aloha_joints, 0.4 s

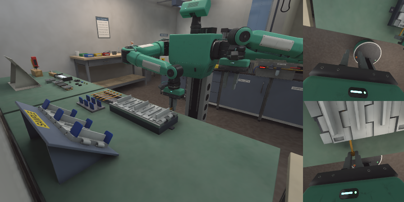R joints 86 2 -99 93 -95 81 -88, 483 123 43, 0 0 -100, -1 -100 0, 10. L joints 94 80 -80 128 -81 100 50, 417 379 209, 0 -1 -100, 1 -100 1, 26. Torso joints 602. Base. Camera 1154 556 409, -69 -61 -38, -66 75 0
[1.633, 1.392, -1.395, 2.236, -1.415, 1.744, 0.869, 0.24, 1.503, 0.035, -1.727, 1.622, -1.650, 1.417, -1.533, 0.09, 0.602, 0.000, 0.000, 0.000]

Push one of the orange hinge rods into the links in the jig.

[1.633, 1.392, -1.395, 2.236, -1.415, 1.744, 0.869, 0.24, 1.503, 0.029, -1.720, 1.515, -1.639, 1.415, -1.633, 0.00, 0.602, 0.000, 0.000, 0.000]
